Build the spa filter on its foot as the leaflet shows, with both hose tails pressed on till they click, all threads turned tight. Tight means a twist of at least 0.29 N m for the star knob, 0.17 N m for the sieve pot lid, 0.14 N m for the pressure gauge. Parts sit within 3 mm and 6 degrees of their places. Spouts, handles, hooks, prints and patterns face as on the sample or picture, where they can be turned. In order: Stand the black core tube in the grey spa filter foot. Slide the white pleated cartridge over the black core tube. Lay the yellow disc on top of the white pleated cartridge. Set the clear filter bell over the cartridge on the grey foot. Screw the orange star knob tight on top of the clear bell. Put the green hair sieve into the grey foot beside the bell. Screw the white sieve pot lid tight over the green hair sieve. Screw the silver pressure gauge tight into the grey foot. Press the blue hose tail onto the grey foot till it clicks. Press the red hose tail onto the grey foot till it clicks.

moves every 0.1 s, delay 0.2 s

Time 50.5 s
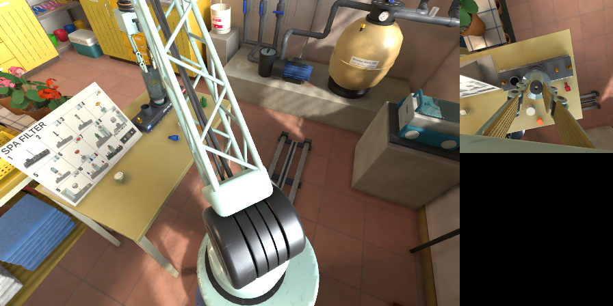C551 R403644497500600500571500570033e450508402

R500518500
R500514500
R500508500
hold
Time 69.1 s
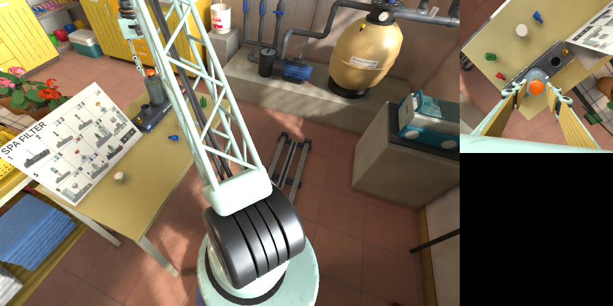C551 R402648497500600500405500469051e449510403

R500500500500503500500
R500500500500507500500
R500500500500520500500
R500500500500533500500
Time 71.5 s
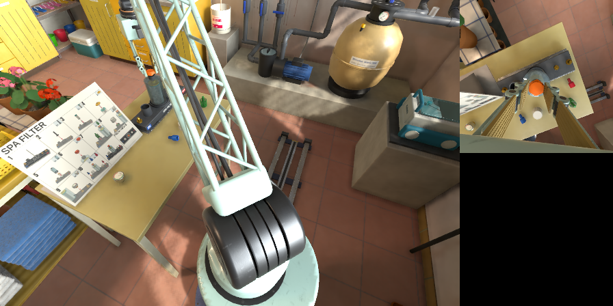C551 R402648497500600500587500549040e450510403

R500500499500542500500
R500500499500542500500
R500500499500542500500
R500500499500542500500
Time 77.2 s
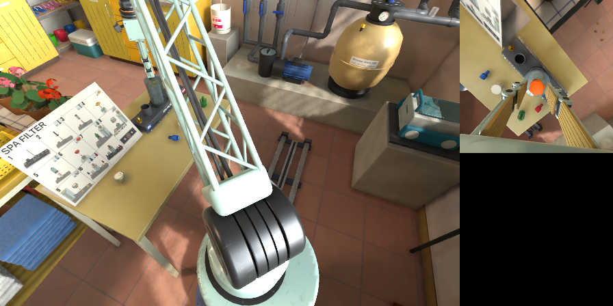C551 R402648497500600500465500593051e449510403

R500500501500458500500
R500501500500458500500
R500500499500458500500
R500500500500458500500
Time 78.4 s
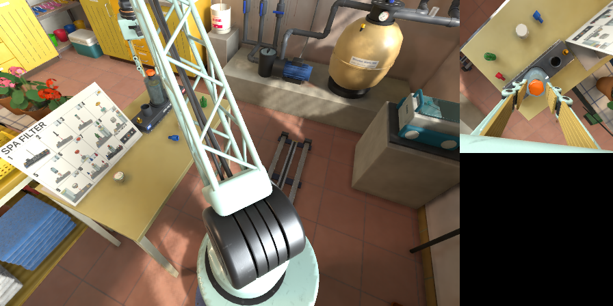C551 R402648497500600500405500469051e449510403

hold
R500500500500503500500
R500500500500507500500
R500500500500520500500
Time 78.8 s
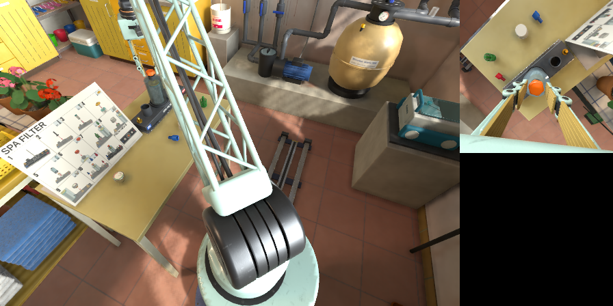C551 R402648497500600500405500470043e449510403

R500500500500533500500
R500500500500541500500
R500500500500543500490
R500500500500543500500
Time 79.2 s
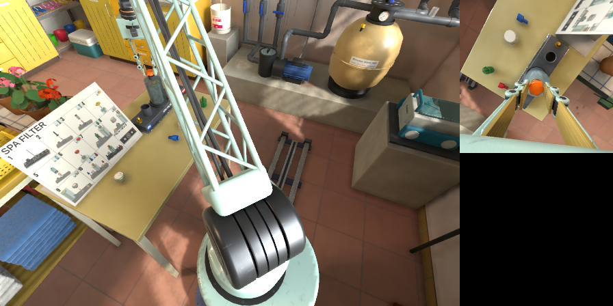C551 R402648497500600500400500504040e449510403

R500500500500542500500
R500500500500542500500
R500500500500542500500
R500500500500542500500
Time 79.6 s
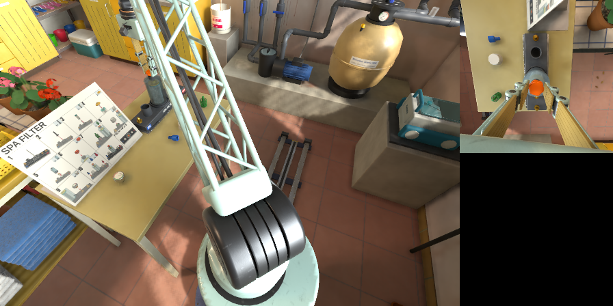C551 R402648497500600500420500560040e449510403

R500500500500542500500
R501500500500542500500
R501500500500542500500
R501500499500542500500
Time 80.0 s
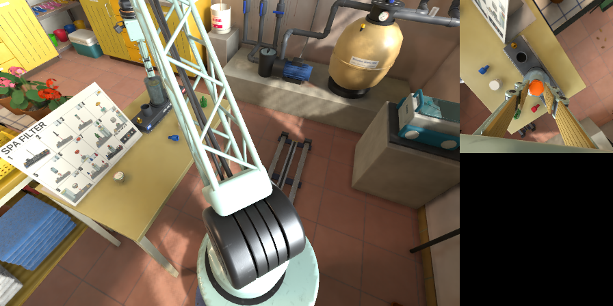C551 R402648497500600500469500595040e449510403

R500500499500543500500
R501500499500543500500
R501500499500542500500
R501500499500542500500
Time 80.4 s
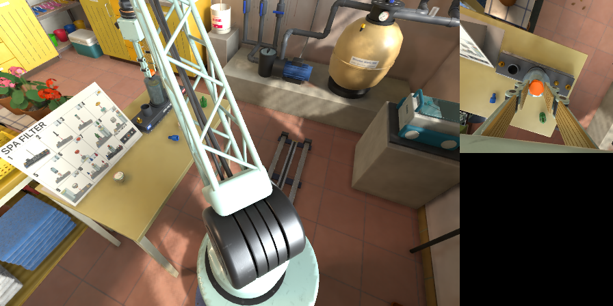C551 R402648497500600500529500596040e449510403

R501500499500542500500
R501500499500542500500
R500500499500542499500
R500500499500542499500
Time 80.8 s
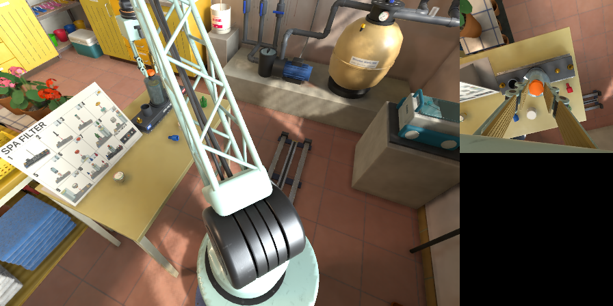C551 R402648497500600500578500562040e450510403

R500500499500542500500
R500500499500542500500
R500500499499542500500
R500500499499543500500
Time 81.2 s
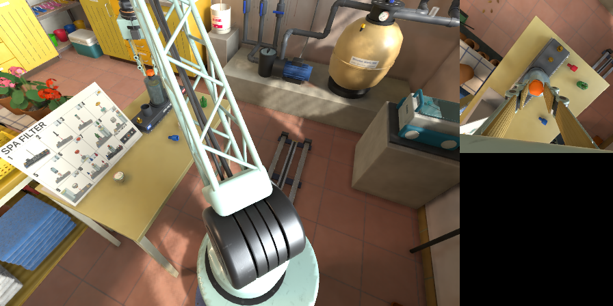C551 R402648497500600501600500507040e449510403

R500500499500543500500
R500500499500542500500
R500500499499542500500
R500500499499542500500
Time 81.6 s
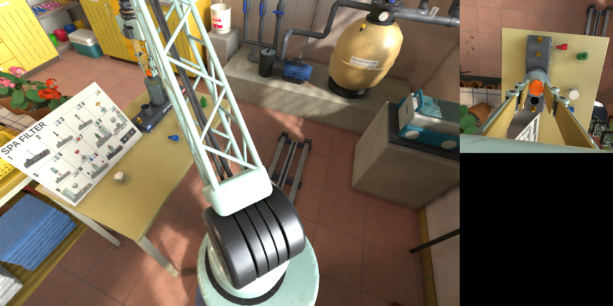C551 R403648497500600501585500448040e449510403

R499500499500542500500
R499500499500543500500
R499500499500545500500
R499500499500545500500
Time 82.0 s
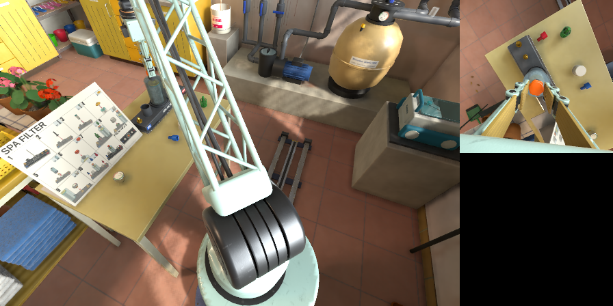C551 R403648497500600500543500410040e449510403

R499500499500546500500
R500500499499546501500
R501499499499546501500
R501499499500545501500
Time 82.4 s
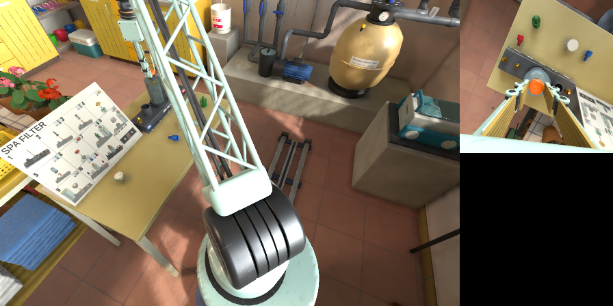C551 R402649497501600500484500401041e449510403

R500499499500546500500
R500499499500544500490
R500499499500529500490
R499499500500513500490
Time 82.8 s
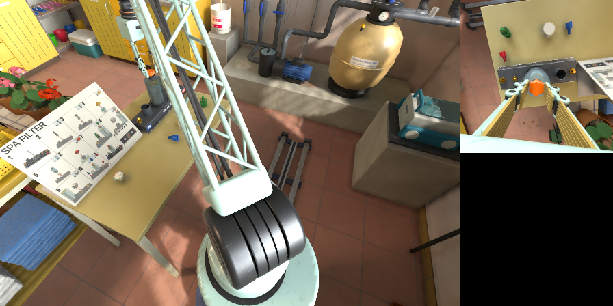C551 R403649497500600500431500427041e449510403

R499499500499505500490
R499499500499504500490
hold
hold
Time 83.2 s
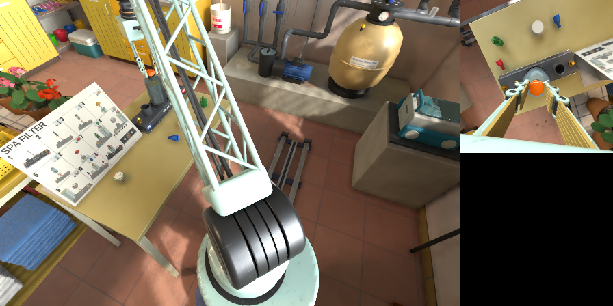C551 R403649497500600500421500439039e449510403

R499499500500503500514
hold
hold
hold
hold
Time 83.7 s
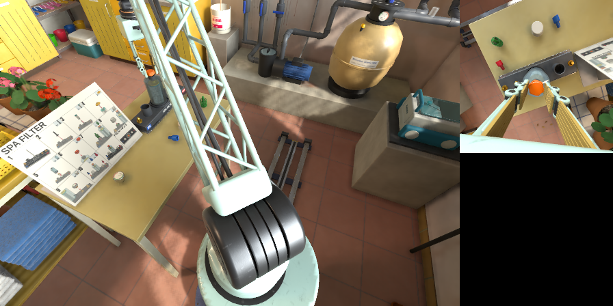C551 R402649497500600500420500440047e449510403

hold
hold
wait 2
R503487499500495500500
R508475497500488500500
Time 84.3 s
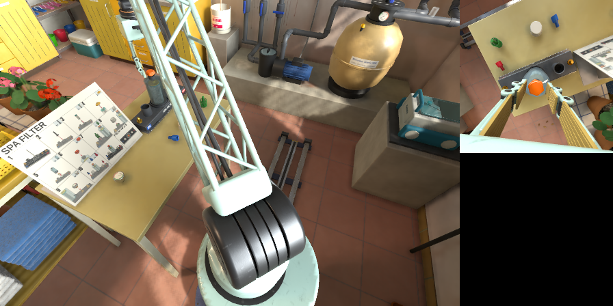C551 R402648497500600500419500442054e449510403

R527474491500479500500
R546488486500473500500
R561504485500471500500
R564513487499471500500
